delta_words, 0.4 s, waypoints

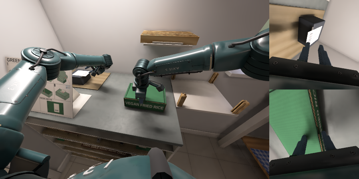R 41 365 367, 6 97 24, -18 25 -95, 44. L -336 317 609, -81 47 35, -48 -88 7, 26. Base. Head 12 40. Camera 450, 0 64 77, 100 0 0

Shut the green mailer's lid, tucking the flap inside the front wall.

R down 10 near 1 tipnear 2 close 1 L right 0 B500500500
